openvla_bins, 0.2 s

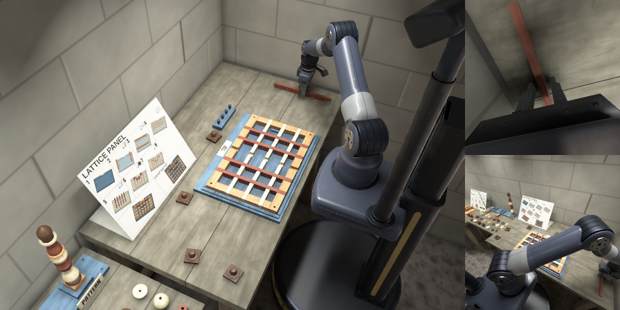R 334 -298 1906, 1 68 73, -43 66 -61, 32. Base. Camera 1227, -1 -68 -73

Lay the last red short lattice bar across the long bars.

128 131 131 128 128 128 74 128 128 128
